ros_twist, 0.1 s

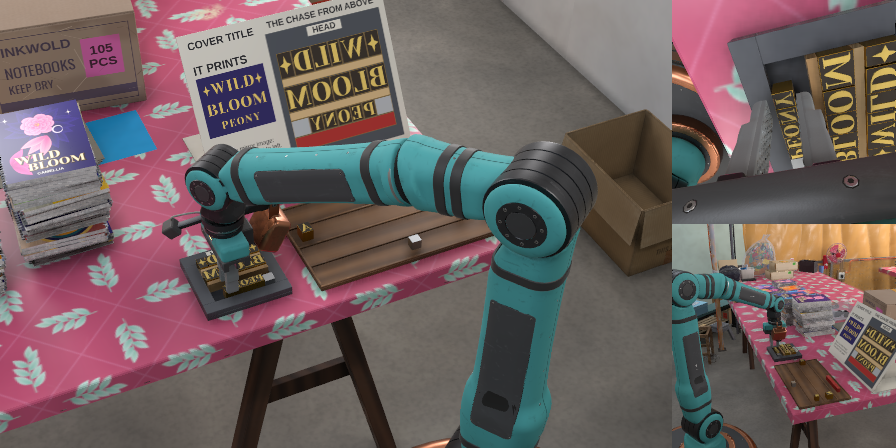R 461 284 49, 0 0 -100, 100 2 0, 21. Camera -857 647 1378, 69 -29 -66, -40 -92 -1

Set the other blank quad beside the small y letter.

twist: {linear: {x: -0.006, y: -0.198, z: 0.023}, angular: {x: 0.00, y: 0.00, z: 0.00}}
gripper: {position: 0.027}
